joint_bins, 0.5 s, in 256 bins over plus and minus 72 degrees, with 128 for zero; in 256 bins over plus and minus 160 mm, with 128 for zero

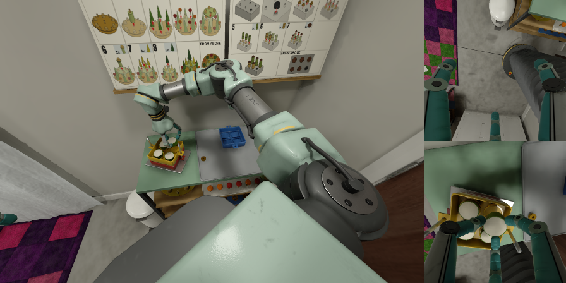R joints 94 26 -109 80 -116 97 3, 568 -189 130, -2 -14 -99, -93 -35 7, 40, tips 0 -28 146, 24 14 146, -25 15 146. L joints 112 61 -86 124 -114 129 -60, 369 289 336, 0 0 -100, 19 -98 0, 142, tips 0 82 147, 71 -41 147, -71 -41 147. Torso joints 400. Base. Head -39 48. Camera 88 -49 633, 52 -42 -74, -63 -78 0

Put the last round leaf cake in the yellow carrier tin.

121 128 129 125 126 122 130 45 128 128 128 128 128 128 128 128 128 128 128 128 128 128 128 128 255 128 128 128 128 128 128 128 128 128 128 128 128 128 128 128
